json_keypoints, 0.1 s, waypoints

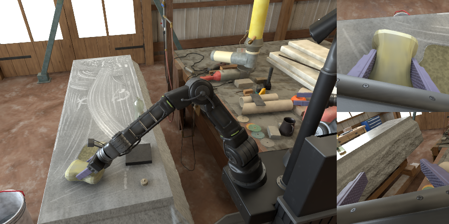R 351 -283 362, 68 70 -24, 70 -71 -10, 110. L 183 837 278, 29 66 -69, 91 -41 -1, 66. Camera -607 652 1052, 81 -18 -56, -23 -97 -1
{"right": {"points": [270.1, -366.7, 390.4, 306.1, -236.9, 368.2, 396.6, -329.3, 355.3]}, "left": {"points": [147.9, 757.3, 361.2, 222.1, 819.1, 278.0, 143.8, 854.6, 279.0]}}

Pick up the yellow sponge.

{"right": {"points": [270.2, -366.1, 390.2, 306.1, -236.3, 368.2, 396.7, -328.6, 355.2]}, "left": {"points": [151.5, 742.3, 357.8, 224.2, 804.4, 273.7, 145.9, 838.1, 274.1]}}
